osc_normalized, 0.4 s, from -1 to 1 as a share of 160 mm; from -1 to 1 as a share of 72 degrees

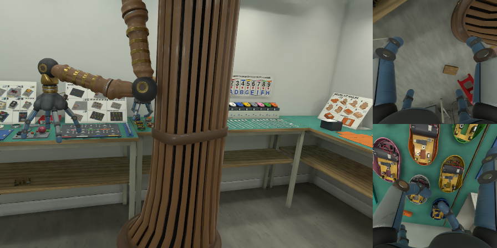R 667 -167 822, 0 0 -100, 80 61 0, 30, tips 0 -25 163, 142 0 161, 0 25 163, -146 0 158. L 199 538 915, 0 0 -100, 0 -100 0, 195, tips 0 110 179, 110 0 179, 0 -110 179, -110 0 179. Base. Camera -1024 770 1276, 75 -61 -25, -62 -79 7

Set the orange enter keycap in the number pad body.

[0.001, -0.010, 0.002, 0.000, 0.000, 0.000, 0.69, 0.000, 0.000, 0.000, 0.000, 0.000, 0.000, 0.000, 0.000, 0.000, 0.000, 0.000, 0.000, 0.000, 0.000, 0.000, 0.000, 0.000, 0.000, -1.00, 0.000, 0.000, 0.000, 0.000, 0.000, 0.000, 0.000, 0.000, 0.000, 0.000, 0.000, 0.000, 0.000, 0.000, 0.000]
